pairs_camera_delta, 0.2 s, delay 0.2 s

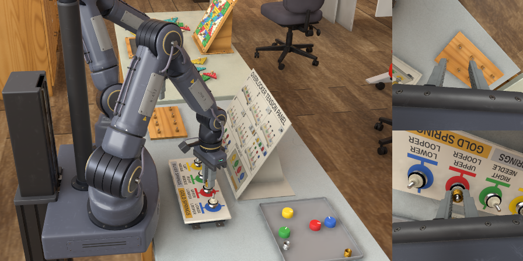R 38 155 1589, -2 87 49, -54 -42 73, 18. L -141 -132 1870, -2 87 49, -74 -34 58, 39. Base. Camera 1839, 1 -87 -49

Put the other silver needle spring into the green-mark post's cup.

R: position x=+1 y=-9 z=-5 rotation rx=+0.2 ry=+0.6 rz=-0.1 grip=+15 | L: position x=+0 y=+0 z=+0
